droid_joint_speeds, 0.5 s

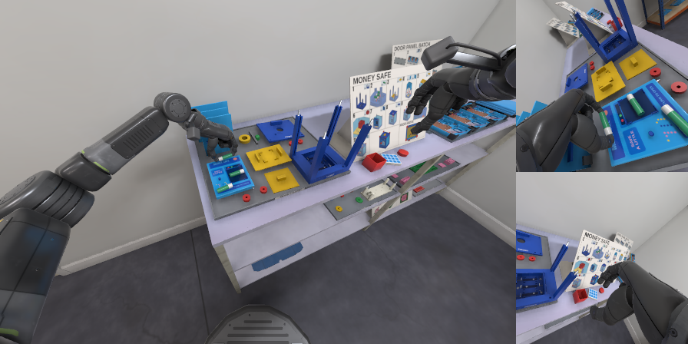R joints 134 70 -95 119 65 -87 65, 503 -350 271, 25 -9 -97, 91 -33 26, 44, tips 15 17 124, 23 76 125, 6 77 125, -10 40 66, -22 39 60. L joints 84 33 -64 77 88 -69 -23, 612 113 68, 0 -1 -100, -48 88 -1, 29, tips 15 -16 125, 15 -76 125, 6 -44 63, -10 -42 56, -22 -42 51. Torso joints 188. Base. Head 0 38. Camera 157 -1 470, 68 0 -73, 0 -100 0

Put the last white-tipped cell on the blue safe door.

[0.00, 0.00, 0.00, 0.00, 0.00, 0.00, 0.00, 0.54, 0.000, 0.000, 0.000, 0.000, 0.000, 0.000, 0.000, 0.000, 0.000, 0.000, 0.000, 0.000, 0.000, 0.000, 0.000, -0.03, -0.01, -0.02, -0.01, -0.03, 0.02, 0.02, 0.85, 0.000, 0.000, 0.000, 0.000, 0.000, 0.000, 0.000, 0.000, 0.000, 0.000, 0.000, 0.000, 0.000, 0.000, 0.000, 0.000, 0.000, 0.000, 0.000, 0.00, 0.00]
